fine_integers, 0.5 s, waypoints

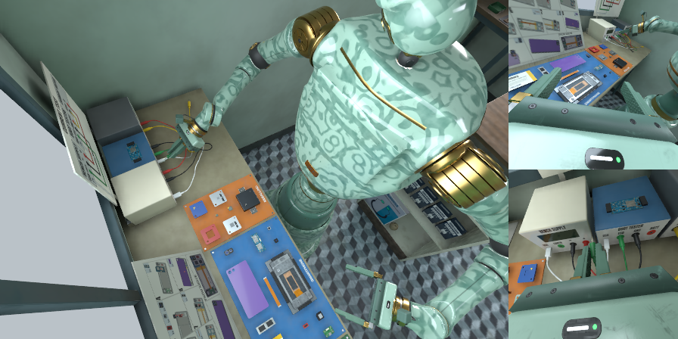R 481 -353 97, 84 1 -55, 1 -100 0, 10. L 263 329 176, 54 -79 -29, -82 -58 3, 110. Base. Camera 536 182 961, -29 -34 -90, -84 54 7
48094,-35304,9733,-27610,-190,-14911,1013,26349,32945,17629,19211,-9662,13938,11000,0,0,0

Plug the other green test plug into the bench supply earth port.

49226,-26150,5261,-27864,591,-15000,14,26353,32956,17613,19208,-9661,13938,11000,0,6,1
